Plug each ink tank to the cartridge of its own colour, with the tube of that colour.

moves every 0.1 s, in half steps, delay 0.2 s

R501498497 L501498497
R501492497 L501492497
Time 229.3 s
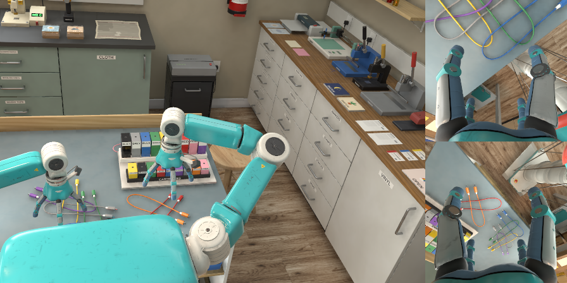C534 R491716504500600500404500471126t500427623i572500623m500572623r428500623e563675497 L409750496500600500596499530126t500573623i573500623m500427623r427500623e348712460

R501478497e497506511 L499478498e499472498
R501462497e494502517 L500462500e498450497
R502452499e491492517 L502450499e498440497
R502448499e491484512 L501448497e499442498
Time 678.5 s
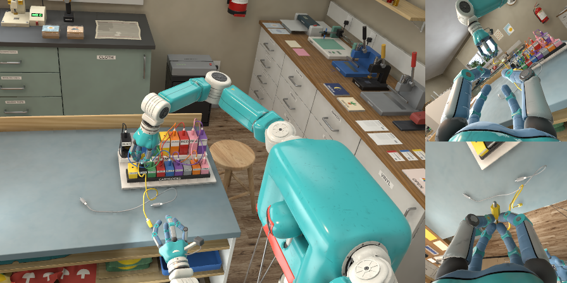C534 R466719536477597501539511409007t500489623i514500623m500509621r492500621e527672591 L494736479468474591594499533030t500522623i522500623m500478623r478500623e549726374

R514432508485550518500i494500497
R514434508483548519500t500502499m500501500r499500500
R515434510480548518500
R515434510480548518500
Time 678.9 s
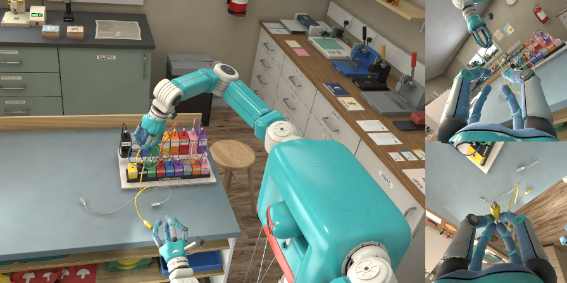C534 R469705537465593502501503400007t500489623i514500623m500509621r492500621e532667594 L494736479468474591594499533030t500522623i522500623m500478623r478500623e549726374

R514434508479548519500
R511434507478546517500
R512434509478546517500
R510434510476546518500m500499500r501500500
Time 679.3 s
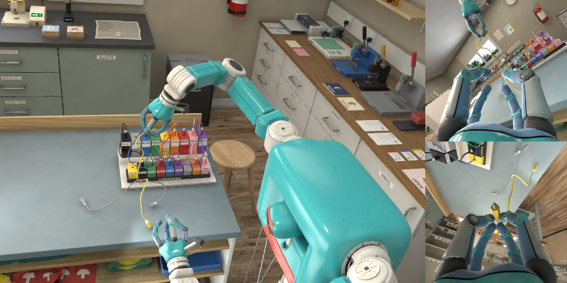C534 R471691539453588503467485407008t500488623i514500624m500510621r491500621e536663596 L494736479468474591594499533030t500522623i522500623m500478623r478500623e549726374

R510434510475544521500
R510434510475542521500
R510434510472542520500
R509434511471542521500
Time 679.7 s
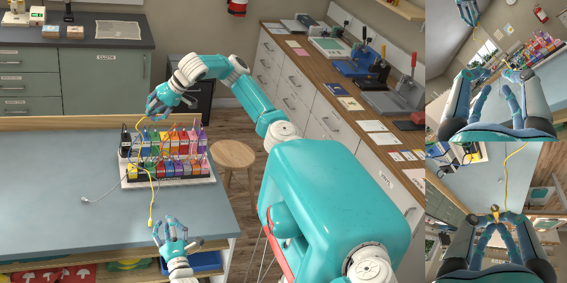C534 R473676542442581505442463427007t500488623i514500624m500509621r491500621e539660596 L494736479468474591594499533030t500522623i522500623m500478623r478500623e549726374

R509434511471540521500
R510434510471538521500
R509434508468538521500
R508436509466536521500
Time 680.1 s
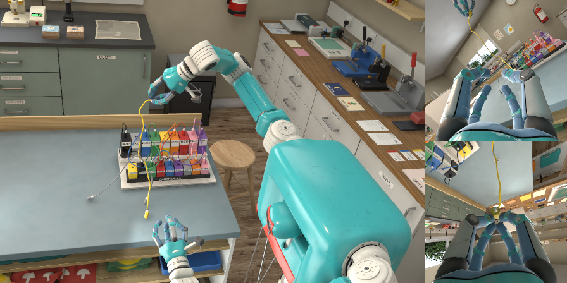C534 R475660544430571508431438462008t500488623i515500624m500509621r491500621e541658596 L494736479468474591594499533030t500522623i522500623m500478623r478500623e549726374

R509434511465536524500e509484500
R510434510465534524500
R510434510463532523500
R509436511463530523500
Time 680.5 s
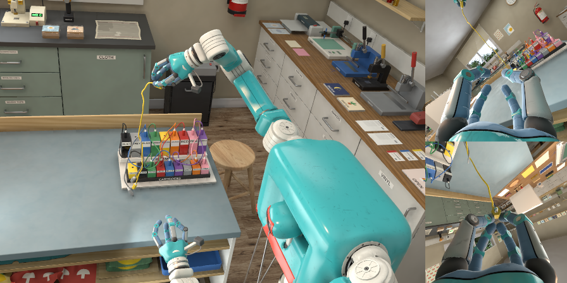C534 R476648546423563511437423494008t500488623i515500624m500509621r491500621e541655595 L494736479468474591594499533030t500522623i522500623m500478623r478500623e549726374

R508440509464528522500
R508450507471522519500
R506464506479516512500
R504480502490508506500
